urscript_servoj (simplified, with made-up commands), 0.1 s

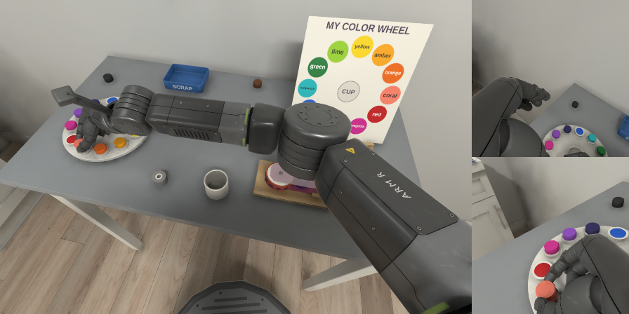R joints 85 -11 -88 64 61 -34 77, 501 328 38, -27 66 -71, 93 38 0, 9, tips 16 30 124, 16 63 125, 6 45 63, -10 42 56, -22 41 51. L joints 42 77 14 122 77 -87 85, 455 374 298, 45 -55 -70, -77 -64 0, 96, tips 15 12 123, 21 -106 124, 4 -106 125, -13 -107 122, -28 -104 102. Torso joints 185. Base. Camera 151 -2 456, 57 -5 -82, -7 -100 1
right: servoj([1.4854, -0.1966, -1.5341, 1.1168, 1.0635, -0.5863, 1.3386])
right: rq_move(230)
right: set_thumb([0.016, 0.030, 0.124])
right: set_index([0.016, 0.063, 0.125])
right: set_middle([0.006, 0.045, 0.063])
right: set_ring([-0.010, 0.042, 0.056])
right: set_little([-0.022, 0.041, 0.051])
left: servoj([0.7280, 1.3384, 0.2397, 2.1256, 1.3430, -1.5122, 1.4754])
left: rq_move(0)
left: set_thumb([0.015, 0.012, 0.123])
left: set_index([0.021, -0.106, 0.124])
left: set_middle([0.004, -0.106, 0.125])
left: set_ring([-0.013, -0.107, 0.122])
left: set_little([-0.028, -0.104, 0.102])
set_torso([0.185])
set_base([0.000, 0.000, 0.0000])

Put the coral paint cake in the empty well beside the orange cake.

right: servoj([1.4752, -0.1984, -1.5374, 1.1098, 1.0586, -0.5793, 1.3358])
right: rq_move(255)
right: set_thumb([0.017, 0.043, 0.120])
right: set_index([0.017, 0.051, 0.121])
right: set_ring([-0.010, 0.042, 0.057])
right: set_little([-0.021, 0.040, 0.052])
set_base([0.000, 0.000, -0.0001])
